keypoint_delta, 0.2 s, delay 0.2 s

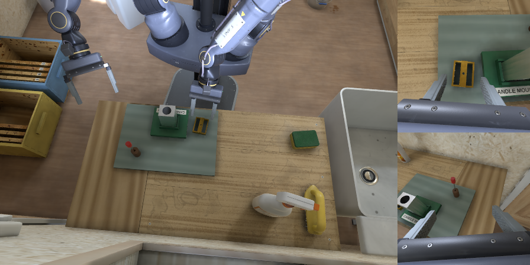R -321 661 390, 27 67 -69, -93 0 -36, 110. L 24 791 384, -12 85 -52, -98 0 22, 65. Base. Camera 1647, 1 93 36, 100 -1 0

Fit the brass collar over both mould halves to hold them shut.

R500500500 L497531485 B500500500
